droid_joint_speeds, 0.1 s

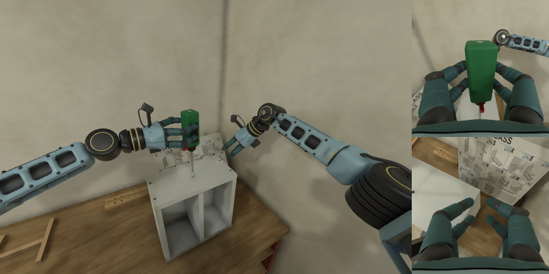R joints 96 24 -83 49 -72 68 -123, 693 -104 347, 34 51 -79, 83 -56 0, 20, tips 18 -18 131, 19 18 131, -19 18 131, -19 -19 131. L joints 87 54 -76 104 135 -18 47, 580 43 490, 48 -88 -2, -88 -48 -1, 35, tips 18 25 130, 19 -26 131, -19 -26 131, -19 25 130. Torso joints 791. Base. Head -1 27. Camera 148 -1 681, 89 -1 -45, -1 -100 0

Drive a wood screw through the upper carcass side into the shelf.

[0.00, 0.00, 0.00, 0.00, 0.00, 0.00, 0.00, 0.83, 0.000, 0.000, 0.000, 0.000, 0.000, 0.000, 0.000, 0.000, 0.000, 0.000, 0.000, 0.000, -0.14, -0.01, 0.06, 0.00, 0.01, 0.01, -0.10, 0.82, 0.000, 0.000, 0.000, 0.000, 0.000, 0.000, 0.000, 0.000, 0.000, 0.000, 0.000, 0.000, 0.000, 0.000, 0.000, 0.00, 0.00, 0.00]
